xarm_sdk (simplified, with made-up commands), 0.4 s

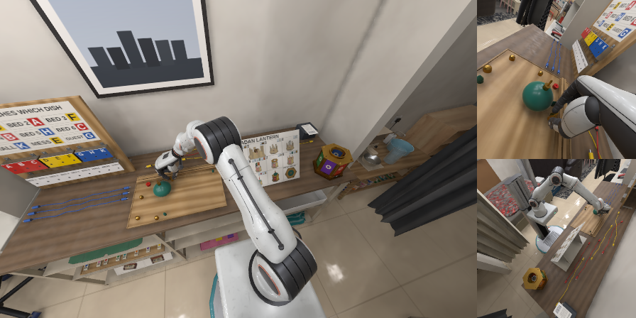R 648 379 831, 1 4 -100, 22 97 4, 0, tips 21 52 176, 23 86 178, 9 62 96, -14 57 85, -30 57 77. Base. Head -15 48. Camera 19 138 1596, 65 -17 -74, -26 -97 0
arm.set_servo_cartesian([647.8, 379.1, 830.5, 177.6, 0.2, 167.1])
arm.set_gripper_position(3)
arm.move_thumb(20.9, 51.9, 176.0)
arm.move_index(23.3, 85.6, 177.6)
arm.move_middle(8.9, 61.8, 95.8)
arm.move_ring(-13.5, 57.2, 84.9)
arm.move_little(-30.1, 57.1, 76.5)
base.move(0.0, 0.0, 0.0)
head.move(-14.9, 47.9)

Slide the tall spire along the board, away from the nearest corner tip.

arm.set_servo_cartesian([626.1, 331.7, 827.8, 177.4, -0.2, 178.1])
arm.set_gripper_position(0)
arm.move_thumb(23.2, 65.9, 171.2)
arm.move_index(24.8, 72.5, 173.6)
arm.move_middle(9.2, 62.4, 90.5)
arm.move_ring(-14.7, 58.6, 79.9)
arm.move_little(-30.0, 58.1, 73.5)
head.move(-15.0, 47.9)
